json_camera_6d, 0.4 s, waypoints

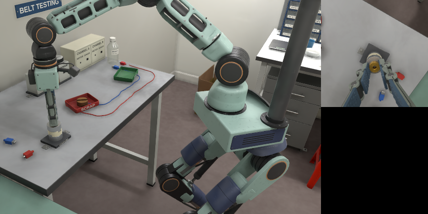R -344 33 994, -6 85 52, 28 51 -81, 23. Base. Camera 659, 6 -85 -52
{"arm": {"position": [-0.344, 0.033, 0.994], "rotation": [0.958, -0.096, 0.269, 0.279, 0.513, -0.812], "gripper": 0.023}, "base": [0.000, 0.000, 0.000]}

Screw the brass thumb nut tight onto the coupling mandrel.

{"arm": {"position": [-0.344, 0.032, 0.994], "rotation": [0.988, 0.127, -0.092, -0.144, 0.504, -0.851], "gripper": 0.018}, "base": [0.000, 0.000, 0.000]}
